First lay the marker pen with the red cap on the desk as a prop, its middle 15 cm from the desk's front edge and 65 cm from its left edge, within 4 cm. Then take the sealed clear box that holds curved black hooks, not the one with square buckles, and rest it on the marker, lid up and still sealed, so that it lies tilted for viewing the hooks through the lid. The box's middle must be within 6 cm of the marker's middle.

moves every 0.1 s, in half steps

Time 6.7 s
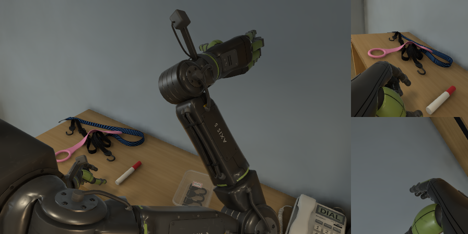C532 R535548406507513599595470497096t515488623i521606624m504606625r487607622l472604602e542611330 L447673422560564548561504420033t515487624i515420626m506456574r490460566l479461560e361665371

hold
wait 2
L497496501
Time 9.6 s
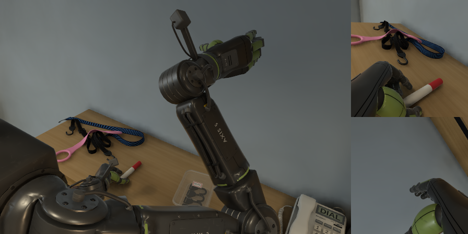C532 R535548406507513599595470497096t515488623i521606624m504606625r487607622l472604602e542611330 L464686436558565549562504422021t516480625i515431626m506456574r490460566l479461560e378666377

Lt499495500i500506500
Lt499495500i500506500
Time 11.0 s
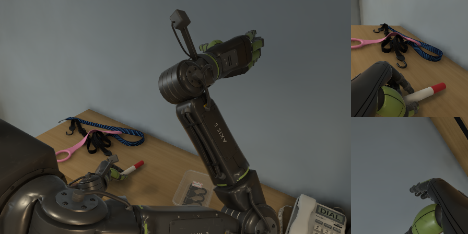C532 R535548406507513599595470497096t515488623i521606624m504606625r487607622l472604602e542611330 L465682435558564549562504422007t515471624i516442625m506456569r490460561l479460555e378666377

L515462495e522498507
L517466492t502492498m500500497r500499497l500499498e524496508
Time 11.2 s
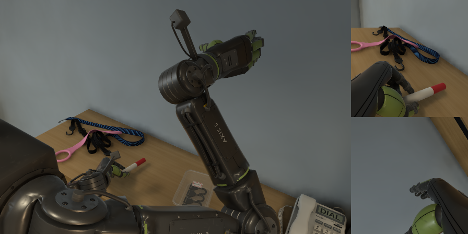C532 R535547406507513599595470497096t515488623i521606624m504606625r487607622l472604602e542611330 L466679435558565549562504422007t515471624i516442625m506456568r490460559l479460554e381666378

L510480495
L501492498i501508498m500500497
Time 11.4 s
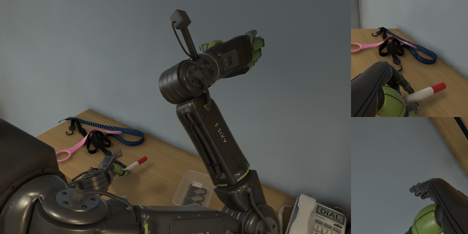C532 R535548406507513599595470497096t515488623i521606624m504606625r487607622l472604602e542611330 L468676434558565549562504422007t515471624i516442625m506456566r490459558l479459553e382666378

Lr499499499l500499499
hold
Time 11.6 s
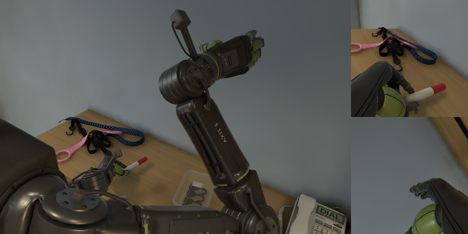C532 R535548406507513599595470497096t515488623i521606624m504606625r487607622l472604602e542611330 L468676434558564549562504422007t515471624i516442626m506456565r490459558l478459552e382666378

hold
hold
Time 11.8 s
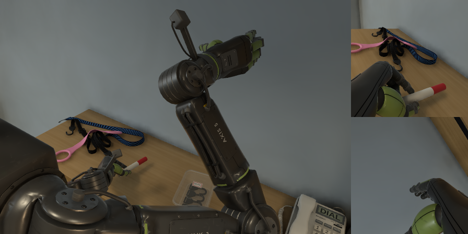C532 R535548406507513599595470497096t515488623i521606624m504606625r487607622l472604602e542611330 L468676434558564549562504422007t515471624i516442626m506456565r490458557l478459552e382666378

L516502486501506498500
L536504473501516498500
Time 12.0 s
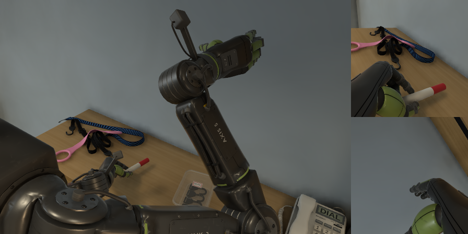C532 R535548406507513599595470497096t515488623i521606624m504606625r487607622l472604602e542611330 L471677432560564548559504420007t515471624i516442626m506456565r490458557l478459552e383666378

L554506459500524500500
L568508448500530500500e522498502
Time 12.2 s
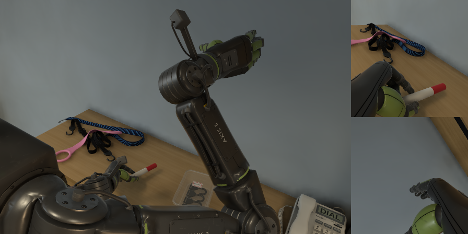C532 R535548406507513599595470497096t515488623i521606624m504606625r487607622l472604602e542611330 L476677428564564543553504416007t515471624i516442626m506456565r490458557l478459552e385666377

L574512447500532500500e525496506
L570516452500530500500t502491498i501509497m500499499r500499499e527496505
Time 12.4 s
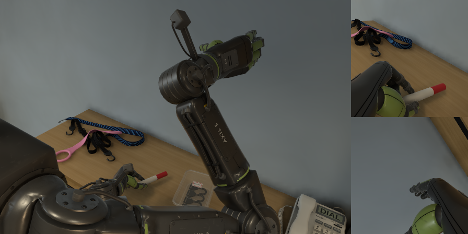C532 R535548406507513599595470497096t515488623i521606624m504606625r487607622l472604602e542611330 L486679421569564533540504409007t515471624i516442626m506456564r490458557l478459552e387665378

L557522470498520499500t503490497i502511496l500500499e527496505
L540524490498510499500t503488497i502512495e525494516
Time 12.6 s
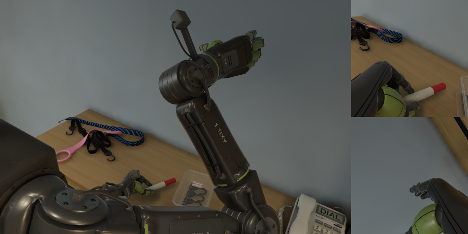C532 R535548406507513599595470497096t515488623i521606624m504606625r487607622l472604602e542611330 L492682418571564529535504406007t516471624i516442626m507455564r490458556l478458551e390665378

L524520499t502486496i502513495m500500499r500499499e519492522
L512514503t502488497i502511496e513492520
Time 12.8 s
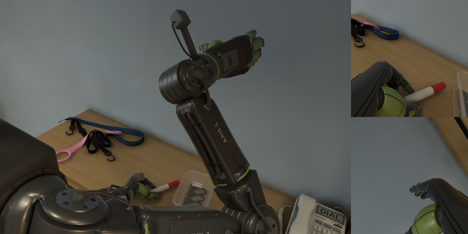C532 R535548406507513599595470497096t515488623i521606624m504606625r487607622l472604602e542611331 L495685418572564528534503406007t516471624i516442625m507455563r490457556l478459551e393664380

L507510504t501490498i501509497
L504510505t501492499i501507498
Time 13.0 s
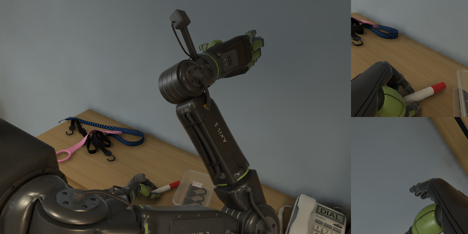C532 R535548406507513599595470497096t515488623i521606624m504606625r487607622l472604602e542611331 L496686418572564528534503406007t516471624i516442625m507455563r490457556l478459551e394663382

L502506501
Lt501492498
hold
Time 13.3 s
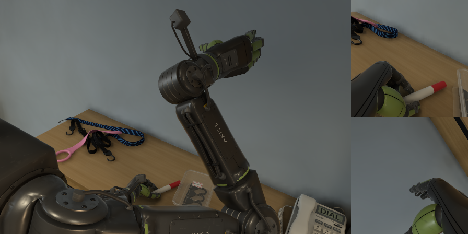C532 R535547406507513599595470497096t515488623i521606624m504606625r487607622l472604602e542611330 L496686418572564528534503406007t516471625i516442626m507455563r490457556l478459551e394663382

hold
Lr500500501
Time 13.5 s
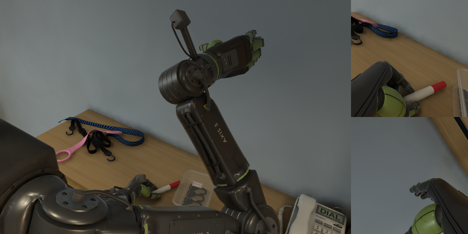C532 R535548406507513599595470497096t515488623i521606624m504606625r487607622l472604602e542611330 L496686419572564528534503406007t517471624i516442626m507455563r490457556l478459551e394663382

R496500500 Lt500495499i501506498
R496518500494498506500 Lt500498500i500502500r500501500
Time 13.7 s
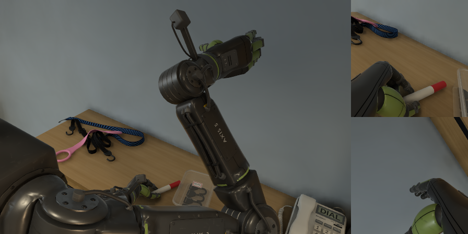C532 R535548406507513599595470497096t515488623i521606624m504606625r487607622l472604602e542611330 L496686419572564528534503406007t517471624i516442626m507455563r490457557l478459551e394663382

R498540499490496512500 Lt500501500i500499500r500500499
R500562500486496519500 L498498499t500503500i500497500
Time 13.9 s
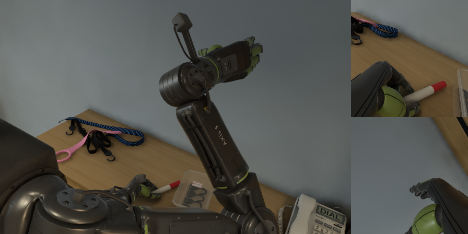C532 R535552406505517598597474499096t515488623i521606624m504606625r487607622l472604602e542613329 L496686418572564528534503406009t517471625i516441626m507455563r490458556l478459551e394663382

R502578501481494523500e496530476 Lt500505500i500495500
R501586503480492525500e496532469 L500496500t499517500i499479499m500502503r500501504l501501504
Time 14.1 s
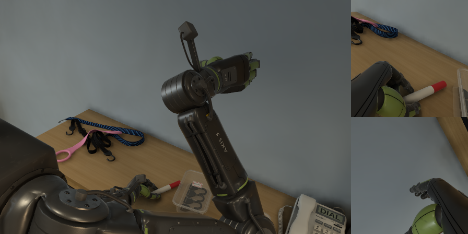C532 R535562406501524597599483503096t515488623i521606624m504606625r487607622l472604602e541616327 L496687418571564528534503406011t517473624i516439626m507455563r490457556l478459551e394663382

R502590501477492526500 L499492502t498529498i499473499m500503505l500501503
R502590501477494526500 L497484501t498529498i500479499m500501507r500502507l501502506
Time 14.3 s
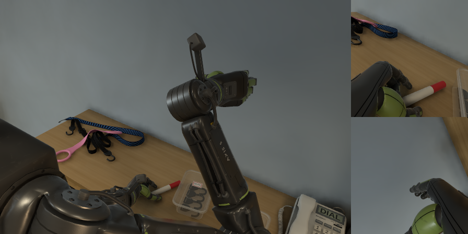C532 R535572406495532595600493507096t515488623i521606624m504606625r487607622l472604602e540620324 L496686419571564528534503406031t516486625i515423626m507457566r490458559l478460553e394663382

R503592502476494527500 L497476501t499510499i500490500m500500506r500500504l500501503
R502592504477492528500 L498466499t499497500m500499506r500499503l500500503
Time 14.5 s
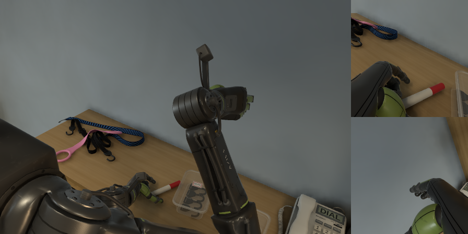C532 R536583407489539591599505509096t515488623i521606624m504606625r487607622l472604602e539624321 L496684419571564528534503406051t515502623i515413625m507457570r490459562l478461556e394663382

R502592501478492527500e490530468 L500456500t500492501r500500502l500500502e509492523
R502592501477494526500e489526469 L508456503500510500500r500500502e503486547
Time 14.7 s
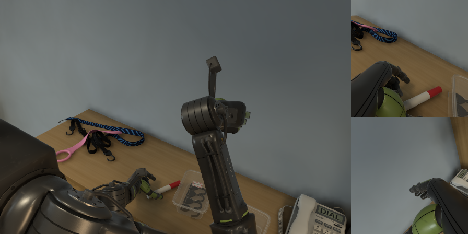C532 R536594407482545587598516512096t515488623i521606624m504606625r487607622l472604602e537628317 L497679419572564528534503406046t515496624i515413626m507457573r490458563l478460557e395663384

R503590502477494526500e487524475 L513462506499520502500l501500502e495486549
R502590504477492526500 L512472507499528502500r500501501
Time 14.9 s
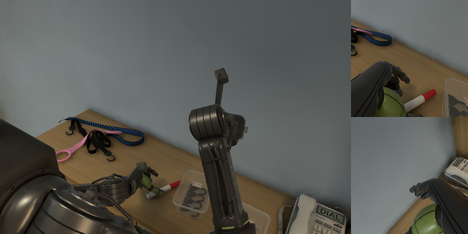C532 R536604407475550583595527512096t515488623i521606624m504606625r487607622l472604602e536631315 L498675419573565522527503404044t515494624i515413626m507457574r490459565l478461558e395661389

R502592504477492526500 L509482508499534502500m500500501r500501501l501500501
R503592502478494527500 L510486506497536501500
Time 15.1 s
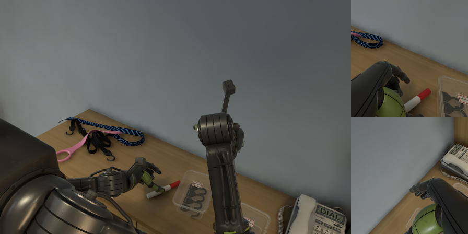C532 R537615407467554577592538512096t515488623i521606624m504606625r487607622l472604602e534633313 L500673419575565513514503401044t515494624i515413626m507457574r490459565l479460559e392660394

R503592502478494527500 L512486507497536501500
R503594502477494526500 L514486509497538501500r500500501
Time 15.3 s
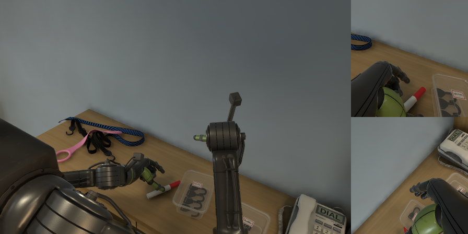C532 R537623407461556573588546511096t515488623i521606624m504606625r487607622l472604602e532636311 L501673420575566504504502400044t515494624i515413626m507457574r490459565l479461559e390658399

R505594503477492526500 L515490507496538502500e485472557
R505590503478492527500 L515490507499534502500
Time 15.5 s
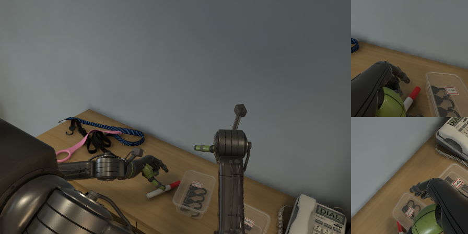C532 R538637408451558565581558509096t515488623i521606624m504606625r487607622l472604602e531638311 L503671420574566490486501401044t515494624i515413626m507457574r490460566l479461559e388655405

R503582502481494523500 L512490507499532502500
R500564500485496516500 L508492505497526501500e495480530
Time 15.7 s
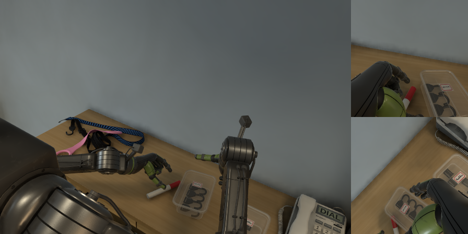C532 R538646408444557560574566506096t515488623i521606624m504606625r487607622l472604602e530639312 L505671421572567480473500404044t515494624i515413626m507457574r490459566l479461559e388652410

R500542500488498511500 L505492503498516499500
R498520499 L502496501500508500500
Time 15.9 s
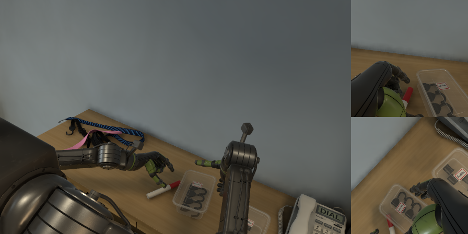C532 R538652408440557557571570504096t515488623i521606624m504606625r487607622l472604602e529640313 L506670421571566475467500406044t515494624i515413626m507457574r490459566l479461559e387651412

L497498501
hold
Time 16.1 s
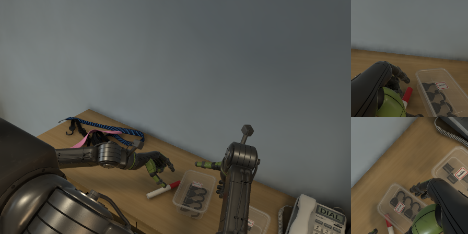C532 R538652408440557556571571504096t515488623i521606624m504606625r487607622l472604602e529640313 L506670421570567474466500406044t515494624i515413626m507457574r490459566l479461559e387651412

hold
R497496501500500500500
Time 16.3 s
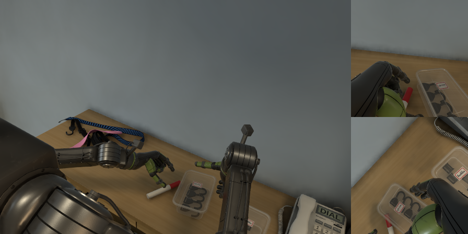C532 R538652408440557556571571503096t515488623i521606624m504606625r487607622l472604602e529640313 L506670421570567474466500406044t515494624i515413626m507457574r490459566l479461559e387651412

hold
R497510501 L502508497
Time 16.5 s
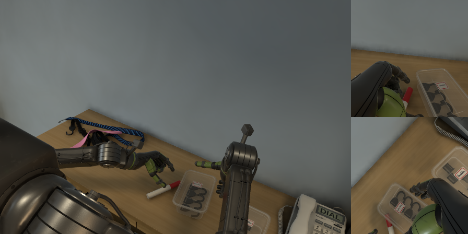C532 R538652408440557556571571503096t515488623i521606624m504606625r487607622l472604602e529640313 L506670421570567474466500406044t515494624i515413626m507457574r490459566l479461559e387651412

R498532503 L509526496
R497546505500498500500 L518536495500498500500
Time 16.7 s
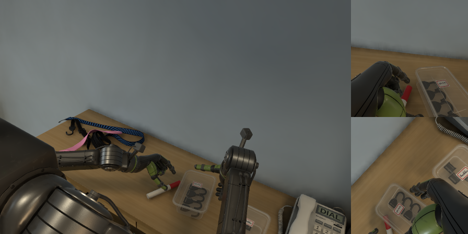C532 R538657409440557556570571504096t515488623i521606624m504606625r487607622l472604602e528641312 L508674421570567475466500406044t515494624i515413626m507457574r490459566l479461559e388651411

R497548505 L523536493
R498542503 L523528491500498500500
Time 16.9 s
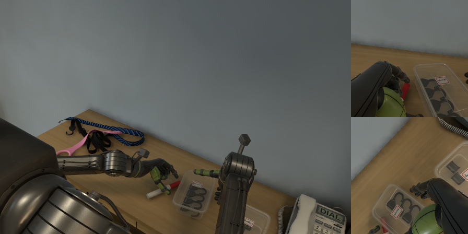C532 R538663409439557556570571504096t515488623i521606624m504606625r487607622l472604602e526643312 L511678420570567475467500406044t515494624i515413626m507457574r490459566l479461559e391653408

R496528502 L519514493
R493518503 L515502495
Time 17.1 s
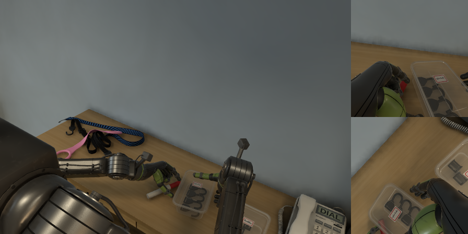C532 R538666410439557556570571504096t515488623i521606624m504606625r487607622l472604602e525644312 L513679419570567475467500406044t515494624i515413626m507457574r490459566l479461559e393653407

R491514504 L513498494
R489512503 L509498496
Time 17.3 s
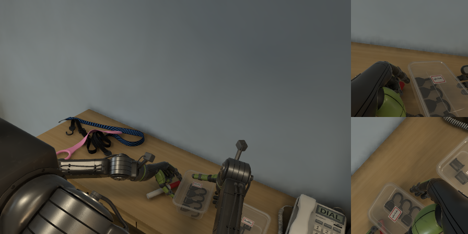C532 R537667410439557556570571504096t515488623i521606624m504606625r487607622l472604602e525644312 L514679418570567475467500406044t515494624i515413626m507457574r490459566l479461559e395653406

R486512503500498500500
R487508501
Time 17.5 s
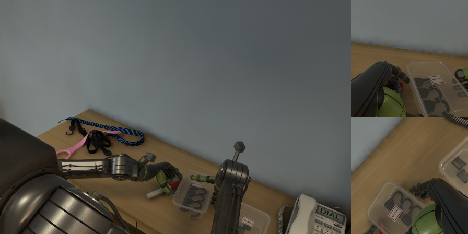C532 R536669410439557555570571505096t515488623i521606624m504606625r487607622l472604602e524645312 L515679418570567475467500406044t515494624i515413626m507457574r490459566l479461559e396653406

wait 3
L498498499
R497496501
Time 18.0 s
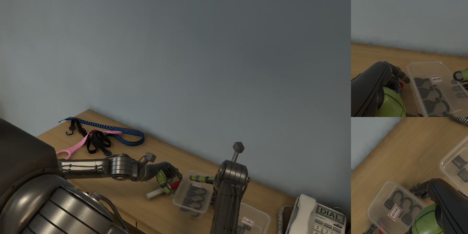C532 R535669410439557555570571505096t515488623i521606624m504606625r487607622l472604602e524645312 L515679418570567475467500406044t515494624i515413626m507457574r490459566l479461559e396653406

R496494500
hold
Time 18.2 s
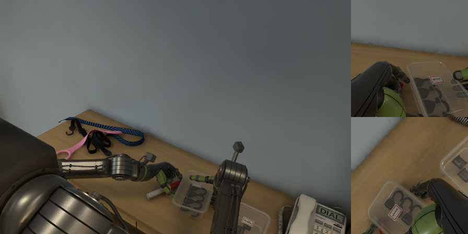C532 R535669410439557555570571505096t515488623i521606624m504606625r487607622l472604602e524645312 L515679418570567475467500406044t515494624i515413626m507457574r490459566l479461559e396653406

hold
hold
Ri501502499m500494501r500494501
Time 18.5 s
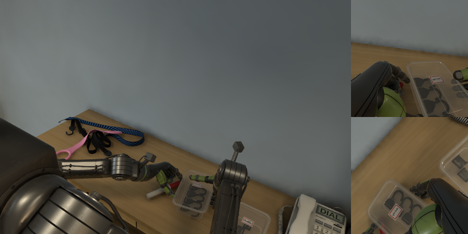C532 R535669410439557555570571505096t515488623i521606624m504606625r487607622l472604602e524645312 L515679418570567475467500406044t515494624i515413626m507457574r490459566l479461559e396653406

Ri501494502m499494501r498494501
Rm499494501r498494501
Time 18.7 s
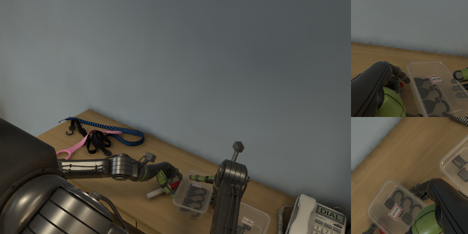C532 R535669410439557555570571505096t515488623i522602625m504601626r487602622l472604602e524645312 L515679418570567475467500406044t515494624i515413626m507457574r490459566l479461559e396653406

Ri500495502m500494501r499494501
Ri500495501m500494500r500494501
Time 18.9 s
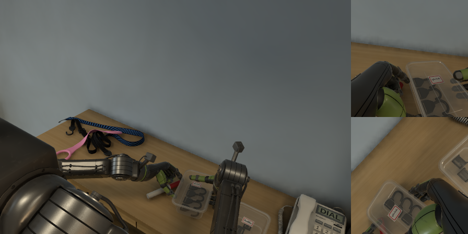C532 R535669410439557555570571505096t515488623i522599626m503598627r486598623l472604602e524645312 L515679418570567475467500406044t515494624i515413626m507457574r490459566l479461559e396653406

Rm500494500r500494501
Ri500494501m500494500r500494501
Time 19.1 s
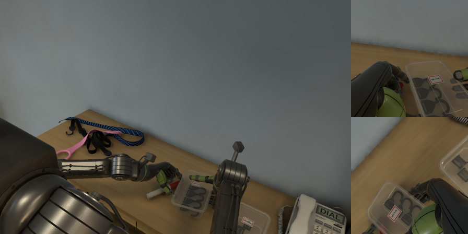C532 R535669410439557555570571505093t515488623i522596627m503595626r486595624l472604602e524645312 L515679418570567475467500406044t515494624i515413626m507457574r490459566l479461559e396653406

Ri500494501m500494500r500494501 Lt500499500
Ri500494501m500494500r500494500
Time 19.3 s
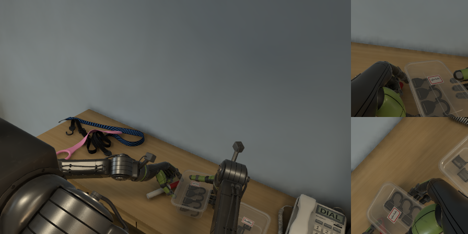C532 R535669410439557555570571505090t515488623i522592628m503592627r486591624l472604602e524645312 L515679418570567475467500406044t514494624i515413626m507457574r490459566l479461559e396653406

Ri500495501m500494500r501494500
Ri500495501m500494500r501494500 Lt501494500i500505500m500500499r500500499
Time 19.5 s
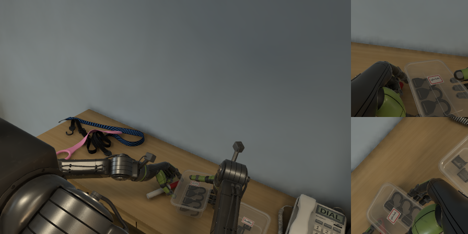C532 R535669410439557555570571505087t515488623i522590628m504590627r487588624l472604602e524645312 L515679418570567475467500406044t514493624i515413626m507457574r490459566l479461559e396653406

Ri499495501m500494500r501494500 Lt502490500i501509500m500500497r500500497l500500497
Ri499497500m500494499r500494500 Lt502488500i501511500
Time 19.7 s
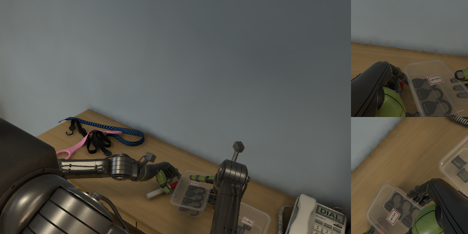C532 R535669410439557555570571505085t515488623i522587629m503587627r487585624l472604602e524645312 L515679418570567476467500405035t514488624i515418626m507457573r490460564l479461558e396653406

R494494501500500500500m501494500r500494500 L499494497t501495500i501506500m500500497r500500497
R494492501m501494499r500494500 L499490497t501500500i501500500m500500497r500500497l501500498
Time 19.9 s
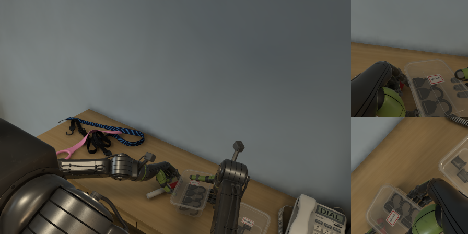C532 R536668410439557555571571505083t515488623i521586628m504585626r487583624l472604602e524645312 L515679418570567476467500405029t514484624i515422626m507457571r490460563l479461557e396653406

R494488501r500494500 L499484497t501504500i500496500m500500497l501499498e504494509
R494482501m500495499r500494500 L499478497t502505500i500495500m500500497r500499497l500499498
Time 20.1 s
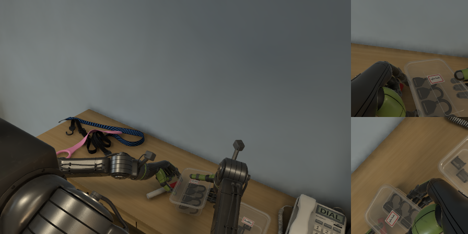C532 R536667410439557555571571505082t515488623i521586628m504583626r487580624l472604602e524645312 L515677418570567476467500405032t513486624i515420626m507457569r490460561l479460555e396653407

R494476498r500494499 L499470497t502505500r500499499
R494472498m500496500 L499466497i500497500m500500501l500500501
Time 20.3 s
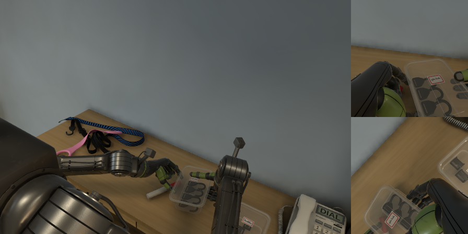C532 R535665410439557555571571505081t515488623i521586628m504581625r487578624l472604602e525644312 L514674418570567476467500405036t513488624i515418626m507457568r490459560l479460554e396652408

R494472501 L501468498t502503501r500500502
R494476501r500498500 L501474498t502503501i500498500m500500502l500501502
